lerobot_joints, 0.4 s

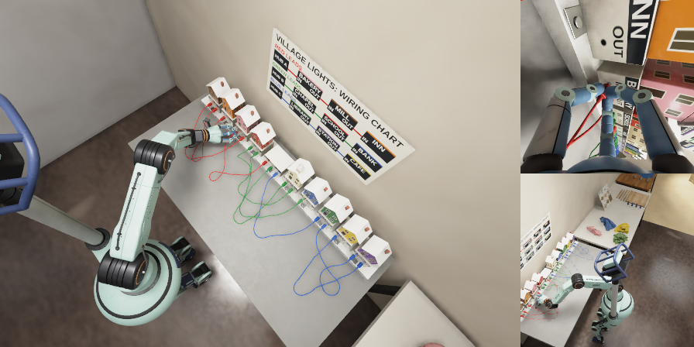R joints -35 58 82 72 -52 -8, 655 271 61, 86 -27 -44, 22 -58 79, 4, tips 0 -14 145, 4 3 142, -11 6 145. Torso joints 285. Base. Camera 262 -276 1247, 27 23 -93, 74 -67 5
{"j1.pos": -35.4, "j2.pos": 58.5, "j3.pos": 82.4, "j4.pos": 72.0, "j5.pos": -51.7, "j6.pos": -8.0, "grip.pos": 3, "thumb_x.pos": 0.0, "thumb_y.pos": -13.7, "thumb_z.pos": 145.1, "index_x.pos": 3.9, "index_y.pos": 2.8, "index_z.pos": 142.0, "middle_x.pos": -10.5, "middle_y.pos": 6.0, "middle_z.pos": 144.8, "t1.pos": 285.1, "forward.pos": 0.0, "left.pos": 0.0, "turn_left.pos": 0.0}

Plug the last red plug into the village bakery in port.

{"j1.pos": -34.7, "j2.pos": 59.5, "j3.pos": 80.2, "j4.pos": 72.3, "j5.pos": -51.0, "j6.pos": -9.3, "grip.pos": 2, "thumb_x.pos": -2.0, "thumb_y.pos": 7.2, "thumb_z.pos": 132.2, "index_x.pos": -1.3, "index_y.pos": -1.3, "index_z.pos": 138.8, "middle_x.pos": 10.5, "middle_y.pos": -16.0, "middle_z.pos": 124.8, "t1.pos": 285.1, "forward.pos": 0.1, "left.pos": -0.1, "turn_left.pos": 0.0}
